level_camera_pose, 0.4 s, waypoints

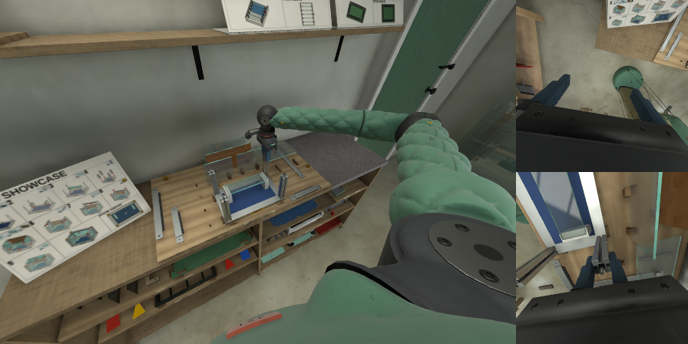R 41 526 660, 1 100 0, -46 0 89, 26. L -733 105 35, 0 100 0, 89 0 45, 110. Base. Head -27 43. Camera 1540, 0 69 72, 100 0 0
R510631415501600500454500589026 L317526259500600500589500545110 B500500500 E500500

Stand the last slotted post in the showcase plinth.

R510632415499600500454500589044 E501500
